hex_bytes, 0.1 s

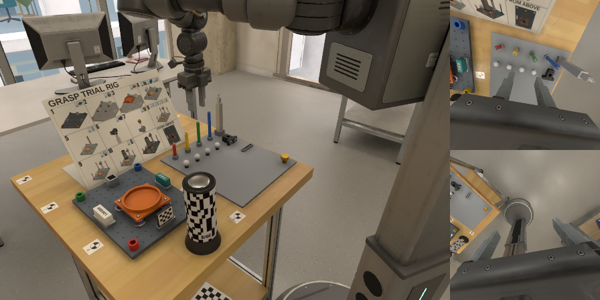R 500 112 987, 0 100 0, 94 0 34, 110. L -102 410 957, 0 100 0, 66 0 75, 42. Base. Camera 601, -1 53 85, 100 1 0

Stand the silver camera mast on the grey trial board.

8008008008008008000008339197B78008008009E8800800800
